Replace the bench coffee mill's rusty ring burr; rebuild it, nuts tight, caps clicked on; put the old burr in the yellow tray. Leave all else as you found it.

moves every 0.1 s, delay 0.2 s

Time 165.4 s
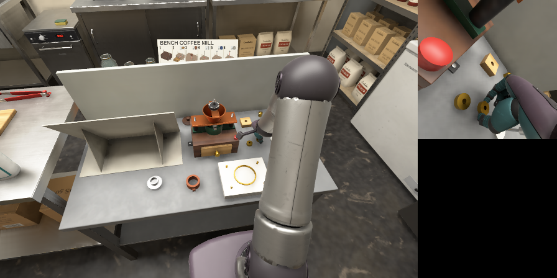C550 R558679400529596504485500599011t515527624i515562625m506544572r490540563l479539557e542554324 E491550

Rm500500497r500500497l500500498
Rm500500497r500500497l500500498
hold
R500492499m500500497r500501497l500501498
R499479499
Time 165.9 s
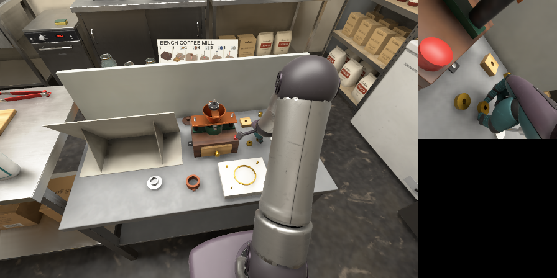C550 R558679400529596504485500599011t515527624i515562625m506544568r490540559l479540553e542554324 E491550

R493464495m500500497
R482452488500499500500t503521494m500500497r500501499l500501499
R471447481500498500500
R461448475500497500500
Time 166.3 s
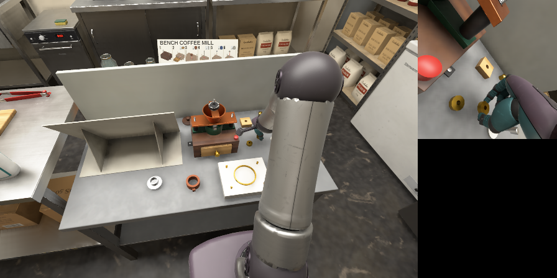C550 R555669398529596504485500599011t515527624i515562625m506544564r490541557l478540552e538548317 E491550

R455452472500496500500m500501499r499502499l500501499
R453454470500496500500
R452454470500496500500
R453454470499496501500e474484441
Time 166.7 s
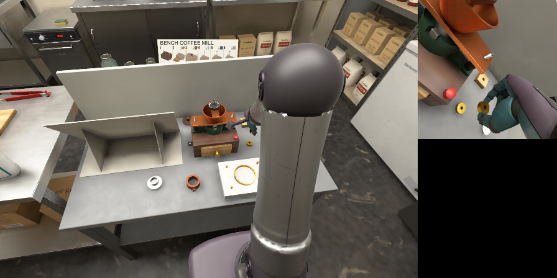C550 R541652390529596506481499598011t515527624i515563625m506545563r490542556l478542551e525538300 E491550

R453454470499496501500e490486441
R453455471499497500500e507488444
R453455472500497500500e519490450
R452456475500497499500e526493459
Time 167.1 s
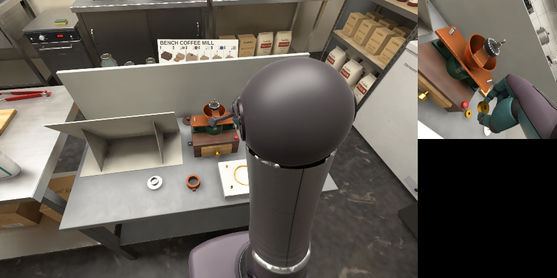C550 R525637380527596507476500597011t515527624i515563625m506545562r490543556l478542551e520533280 E491550

R449462486500496500500
R444473504500495500500
R443486523499495500500
R446500538499496500500
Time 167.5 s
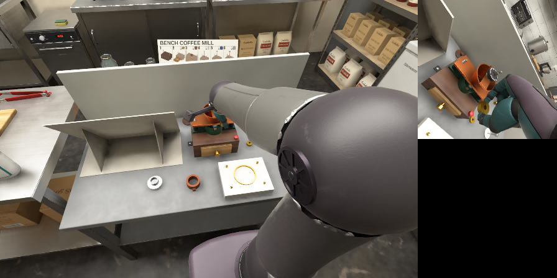C550 R507624375527596509471499596011t515527624i515563625m506545562r490543556l478542551e525531270 E491550

R452512545499496500500
R457523547500496501500
R467529538
R480532524501498501500
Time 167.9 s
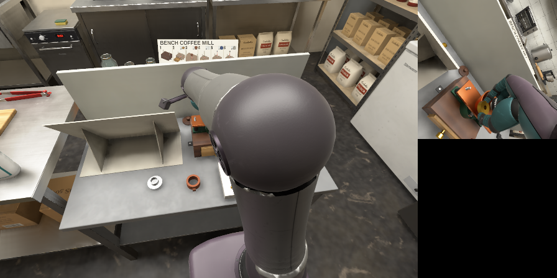C550 R490626389527596509467501594011t515527624i515563625m506545562r490543556l478542551e509536283 E491550

R492527511
R499516503
hold
hold
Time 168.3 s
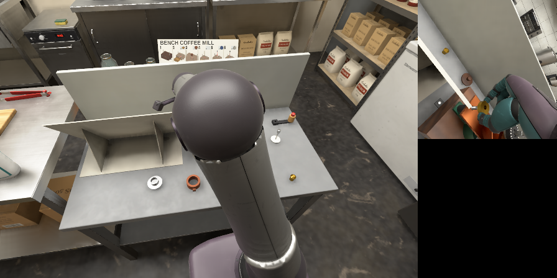C550 R485635395527596509465501594011t515527624i515563625m506545562r490543556l478542551e503540290 E491550

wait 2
R501502500
R501504500500499500500
R501506499
R502505499
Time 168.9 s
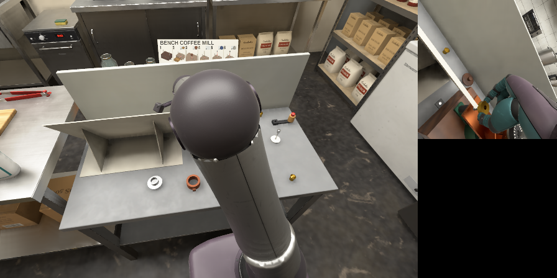C550 R485636395527596510465500594011t515527624i515563625m506545562r490543556l478542551e502541291 E491550

R502505499
R501505499
R501505499
R501505499
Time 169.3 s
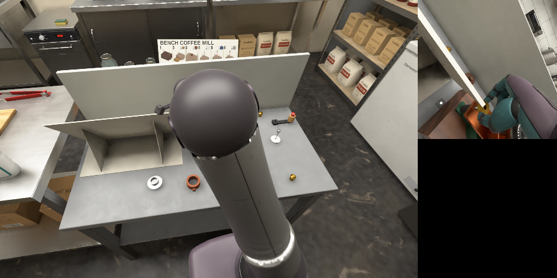C550 R485638395527596510465500594011t515527624i515563625m506545562r490543556l478542551e501541292 E491550

R501504499
hold
hold
Rt502519494i503483494
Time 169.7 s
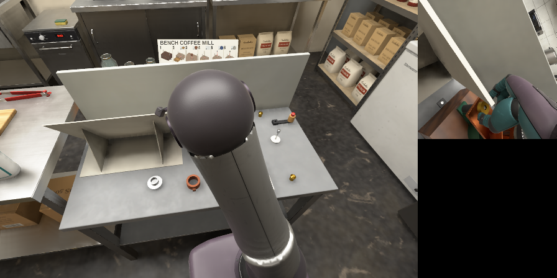C550 R485640395527596510465500593011t515527624i515563625m506545562r490543556l478542551e501542292 E491550

R501500499500499500500t501508498i501492498
Rt500499500i500501500
Rt500497500i500503500
R502500496t500496500i500504500
R504500493501501499500t500488500i500514500m500500502r500499502l500499501
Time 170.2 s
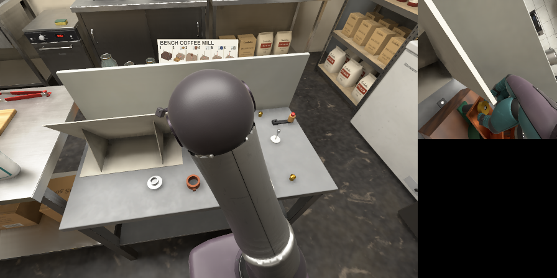C550 R485640395527596510464500593014t515525624i515565626m506545562r490543556l478542551e501542293 E491550

R504499493i500518499m500499507r500498506l501498505
R505498495t500492500i500514499m500498508r500499505l500498504
R514499493i500504500m500498508r500499503l501498504
R525500487i500498500m500500505r500500502l501499504
